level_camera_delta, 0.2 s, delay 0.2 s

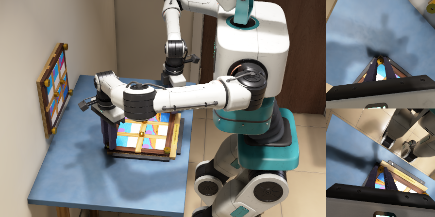R 55 1163 1539, 0 100 0, 30 0 -95, 23. L -167 1162 1332, 0 100 0, -66 0 75, 23. Base. Camera 1207, 1 60 80, 100 -1 0

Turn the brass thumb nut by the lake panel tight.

R500500500500609500486 L500500500500609500486 B500500500
